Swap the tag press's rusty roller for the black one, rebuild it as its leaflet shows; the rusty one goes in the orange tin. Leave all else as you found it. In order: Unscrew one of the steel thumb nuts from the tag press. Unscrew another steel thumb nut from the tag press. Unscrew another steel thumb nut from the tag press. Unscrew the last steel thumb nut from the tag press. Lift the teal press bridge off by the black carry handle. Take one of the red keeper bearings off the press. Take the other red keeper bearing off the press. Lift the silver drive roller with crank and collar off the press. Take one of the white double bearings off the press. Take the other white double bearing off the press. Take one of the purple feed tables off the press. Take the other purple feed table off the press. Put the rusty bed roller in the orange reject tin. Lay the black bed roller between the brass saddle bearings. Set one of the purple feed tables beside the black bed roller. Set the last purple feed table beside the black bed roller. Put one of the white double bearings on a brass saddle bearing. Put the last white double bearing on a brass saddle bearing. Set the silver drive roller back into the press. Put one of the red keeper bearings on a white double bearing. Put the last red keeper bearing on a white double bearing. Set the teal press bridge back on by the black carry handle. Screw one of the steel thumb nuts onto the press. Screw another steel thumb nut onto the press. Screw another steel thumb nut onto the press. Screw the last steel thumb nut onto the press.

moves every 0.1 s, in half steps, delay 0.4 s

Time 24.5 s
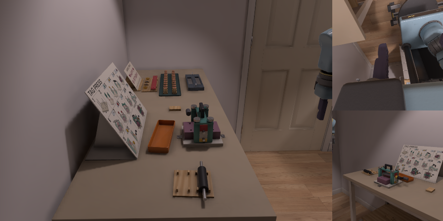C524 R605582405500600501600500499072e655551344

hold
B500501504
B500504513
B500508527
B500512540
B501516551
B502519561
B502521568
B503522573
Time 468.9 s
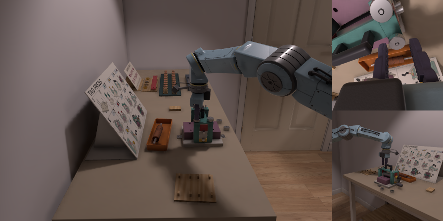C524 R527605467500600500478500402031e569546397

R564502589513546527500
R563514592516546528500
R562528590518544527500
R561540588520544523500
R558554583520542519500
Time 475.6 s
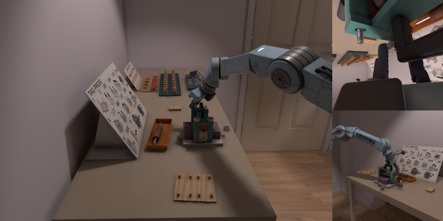C524 R527608497462585536431500427024e579548406

R508500485500490500500
R512500492
R510500506
R495500522
R477502531
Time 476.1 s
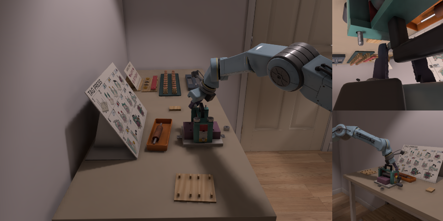C524 R528608497463585538428500431028e578545404

R474502524
R483502502
R502500481
R520496468
R527498473
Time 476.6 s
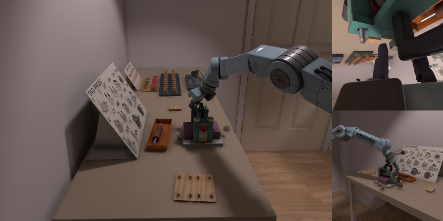C524 R527607499462585537429500429029e578550407

R521498492
R503500516
R482502531
R472502529
R478502511
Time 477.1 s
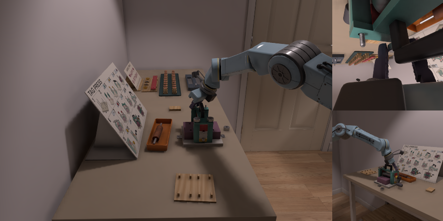C524 R529608495463585538429500430028e578544404

R494502487
R513498471
R525498470
R523498484
R512500505
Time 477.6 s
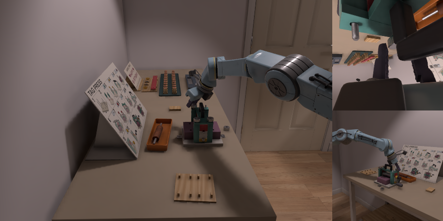C524 R525608500463585537429500429028e578554408

R491500527
R474502533
R475502517
R487502495
R506500477
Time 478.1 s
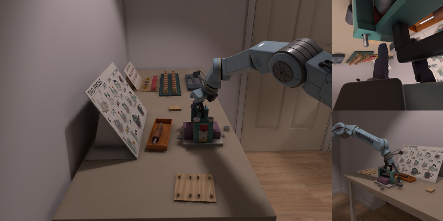C524 R530608496463585538429500430028e579544404

R525500470
R526498476
R517498498
R495500522
R477502536
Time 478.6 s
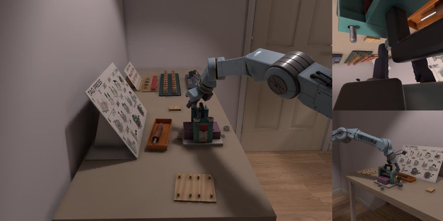C524 R526608498463585538429500430028e578550406

R474502524
R481504503
R500500482
R520498468
R526498472
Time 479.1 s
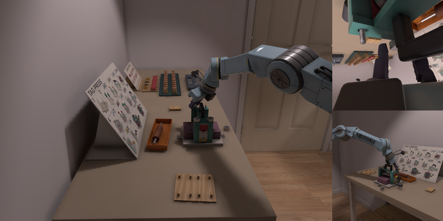C524 R528608498462585537429500429029e578550407

R522498489
R503500516
R484500530
R474502528
R478502511
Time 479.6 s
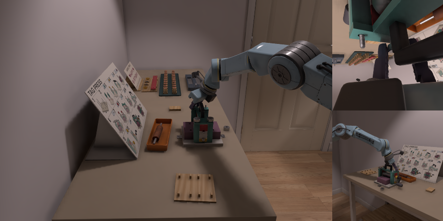C524 R529608496463585538429500430028e578544404

R491502491
R511498472
R527498469
R524498481
R512500505
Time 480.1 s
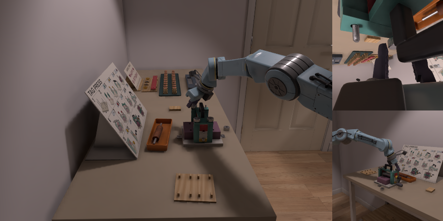C524 R526608500463585537429500429028e578553407

R491502527
R474502533
R476502519
R484502499
R500498487
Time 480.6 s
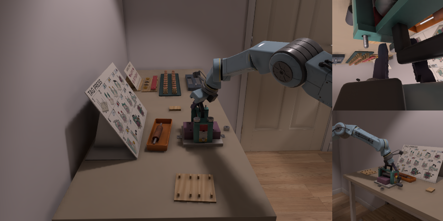C524 R530608495463585538429500430028e578544404

R514498484
R515500486
hold
hold
R500498500
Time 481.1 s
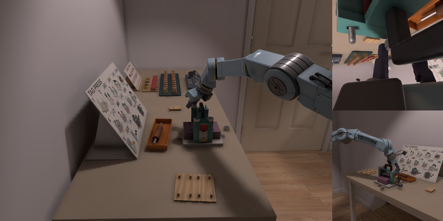C524 R525608499463585537429500430028e578552406

hold
hold
R505500491
R512500483
R513500491
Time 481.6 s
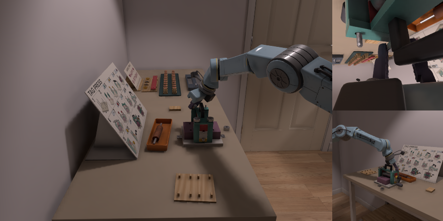C524 R527608497463585537429500430028e578547405

R510500506
R494500523
R477502531
R474502524
R481502503
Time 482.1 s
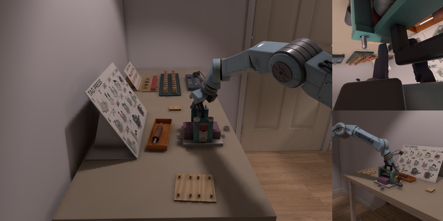C524 R529608495463585538429500430028e578543404

R500500482
R520498468
R527498473
R521498492
R503500516
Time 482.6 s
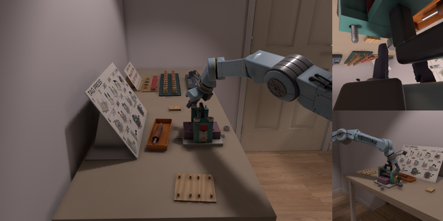C524 R525608500463585537429500430028e578554407

R482502531
R474502528
R478502509
R494500487
R514498473
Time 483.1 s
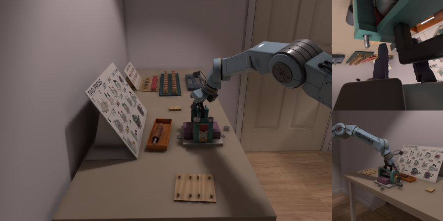C524 R530608496463585537429500430029e578545405

R525498470
R523498484
R511500508
R489502528
R474502533
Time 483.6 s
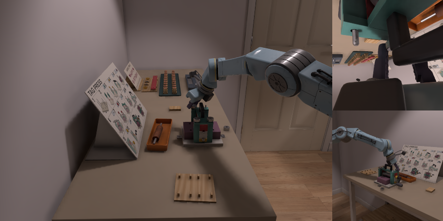C524 R526608498463585538429500430028e577548405

R477502516
R487502495
R505500478
R525500470
R526498476
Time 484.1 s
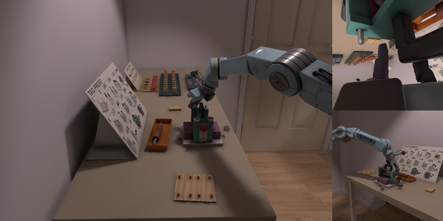C524 R527608499463585537429500429029e578552407

R517498498
R497500521
R478502533
R474502524
R480502505
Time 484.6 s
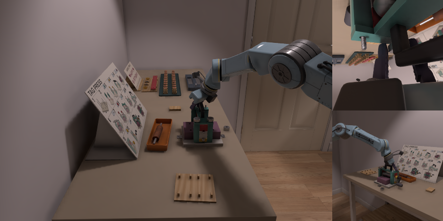C524 R529608495463585538429500430028e578543404

R497500486
R518498469
R528498471
R522498489
R504500513
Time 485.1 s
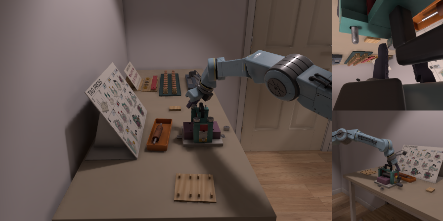C524 R525609500463585537429500430028e578554407

R485502529
R474502528
R478502513
R490500494
R510498475
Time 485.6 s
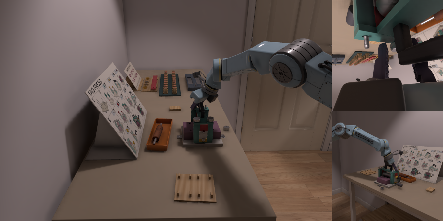C524 R530608496462585537429500429029e578545405

R525498470
R525498479
R512500503
R494500525
R476502534
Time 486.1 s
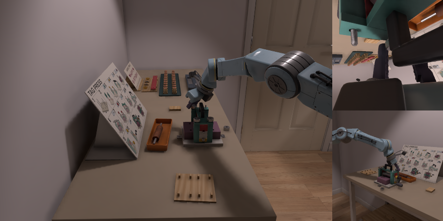C524 R527609498463585538429500430028e577549406

R475502521
R484502499
R503498479
R520498468
R525498474
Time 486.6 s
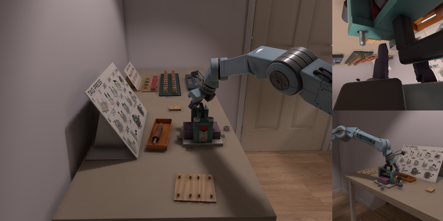C524 R527608499463585537429500429029e578551407

R520498495
R502500517
R481502534
R473502527
R478504506
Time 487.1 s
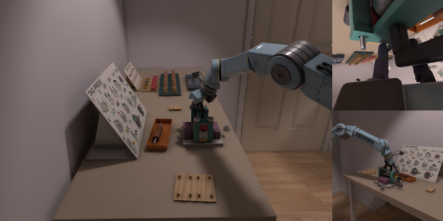C524 R529609495463585538429500430028e578544404

R496500487
R515498471
R527498469
R523498484
R514500502
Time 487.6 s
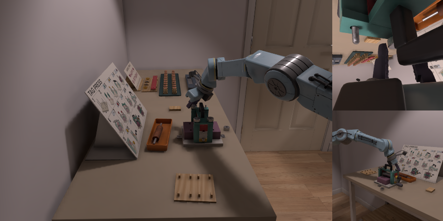C524 R526609500463585537429500429028e578554407

R508500507
R504500503
hold
hold
R488500517
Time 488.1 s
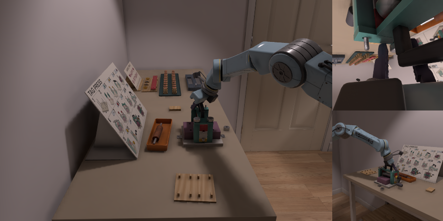C524 R530609496463585538429500430029e578543404

R474500533
R474502524
R481502503
R497500490
R514500487
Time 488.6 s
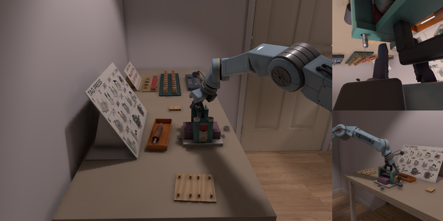C524 R529608497462585537429500429029e578546405

R514498489501486502500
R504498494501468502471
R500500500500470500500
R498500501
hold
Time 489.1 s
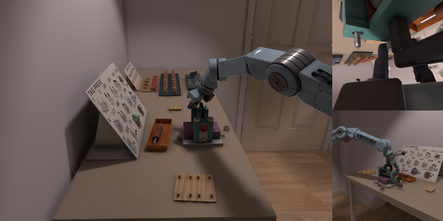C524 R527609498462585537430500429028e577550406

R500500500
hold
hold
R502500499500512500500
R504500498500524500500
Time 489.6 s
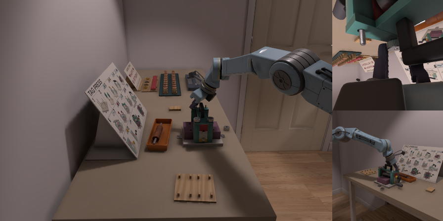C524 R527609497457585531442500418024e581550408

R504500498500530500500
R502502499499532498500
R502502499499526498500
R500500500500498500500
hold
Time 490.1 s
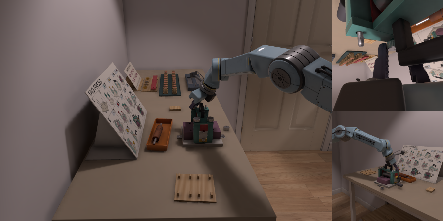C524 R527608497460585535434500425024e579548407

hold
hold
hold
R500500500500500500510
R500500500500500500507
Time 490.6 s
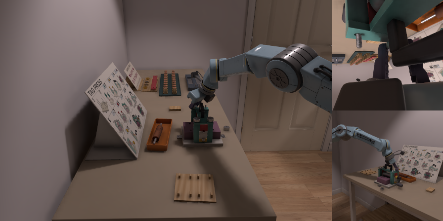C524 R527608497464585539428500431024e577547404

hold
hold
hold
hold
R501498502
R502494504
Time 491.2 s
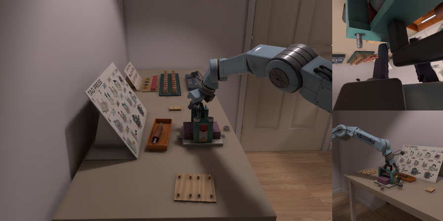C524 R528608497464585539428500431031e577547404

R504480503
R504466498500496500504
R508454489496484497500
R519458480495468494500
R533470468492446488500
R543486457489426483500
R548500452492416479500
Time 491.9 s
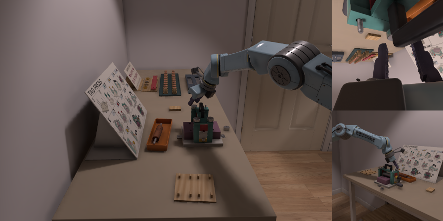C524 R528603497463585537430500429035e578545404

R552510452495408476500
R551516455498404474500
R549524463503404474500
R546528466507400474500
R543532474512398474500
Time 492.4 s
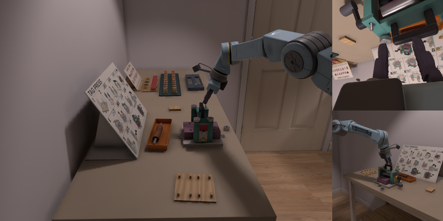C524 R539598486463593508484502401035e587539407

R540536482517396476500
R534538492524396481500
R531538500527394487500
R527538509529394490500
R520538519530396497500
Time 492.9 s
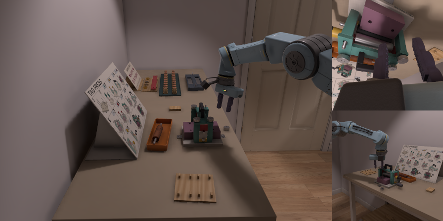C524 R550604479487599492562502422035e588541409

R514538524530396503500
R510538531529400510500
R508540534525404515500
R506538535521414516500
R503532530516432514500
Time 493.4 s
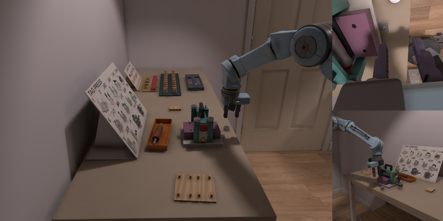C524 R558616481496599513598501518035e591533407

R502524521511452513500
R500514513506476508500
R501506506502492504500
hold
hold
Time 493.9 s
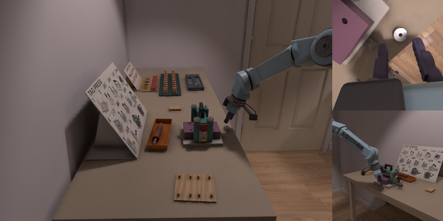C524 R560625489471594520556500583035e610538416

R499512498
R499524498
R499536498
R501538502
R502528504
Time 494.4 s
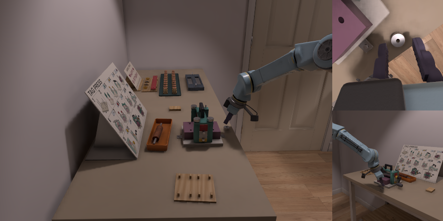C524 R560627490468593519550500587035e614542419

R503512505
R504504503
hold
R500500500500500500465
hold
